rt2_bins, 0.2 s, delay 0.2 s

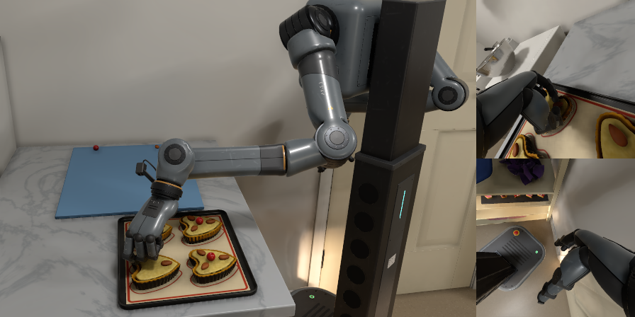R 151 -183 782, -54 4 -84, 83 20 -52, 96, tips 17 -13 122, 29 106 123, 6 107 125, -18 107 121. L 72 707 850, 0 -1 -100, 31 -95 0, 1, tips 17 -32 108, 25 -56 109, 6 -45 65, -13 -42 58. Base. Camera -616 1225 1432, 60 -70 -38, -75 -67 4

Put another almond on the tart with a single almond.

0 128 128 128 128 128 128 0 128 128 128 128 128 128 128 128 128 128 128 128 128 128 128 128 128 128 241 128 130 128 128 126 128 128 128 128 128 128 128 128 128 128
